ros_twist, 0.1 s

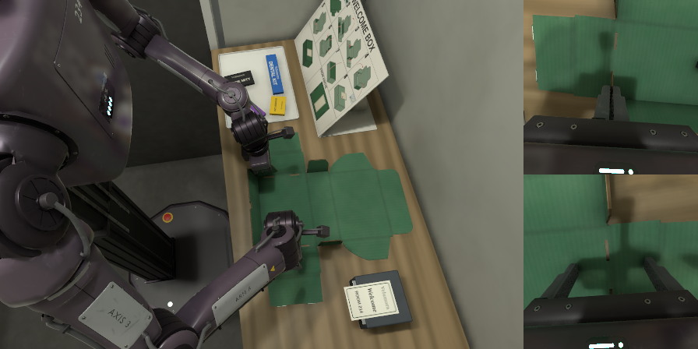R 414 -155 816, 19 -1 -98, -6 -100 0, 100. L 371 72 874, 19 0 -98, -5 -100 -1, 3. Base. Camera 322 -374 1775, 3 42 -91, 99 -14 -3

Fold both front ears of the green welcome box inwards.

right_twist: {linear: {x: 0.000, y: -0.003, z: -0.001}, angular: {x: 0.00, y: 0.00, z: 0.00}}
right_gripper: {position: 0.100}
left_twist: {linear: {x: 0.067, y: -0.005, z: -0.053}, angular: {x: -0.01, y: 0.37, z: 0.02}}
left_gripper: {position: 0.004}
cmd_vel: {linear: {x: 0.000, y: 0.000}, angular: {z: 0.00}}
